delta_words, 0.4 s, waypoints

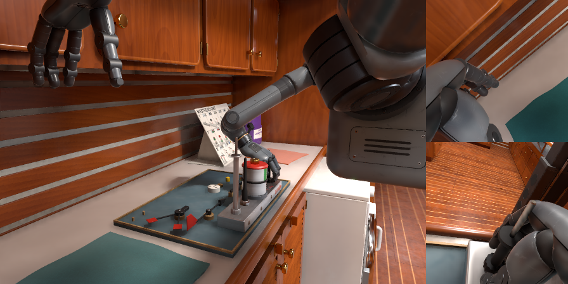R 192 327 1019, 26 95 17, 65 -4 -76, 33, tips 17 22 123, 26 71 124, 6 71 124, -13 41 64. L -182 -6 446, 0 100 0, 87 0 -50, 96, tips 17 13 122, 29 -106 123, 6 -107 125, -18 -107 121. Base. Camera 390, 0 20 98, 100 1 0

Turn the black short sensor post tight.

R left 1 near 1 ccw 41 tipright 1 close 14t501508499i500497499m500496499r500500502 L right 0 B500500500
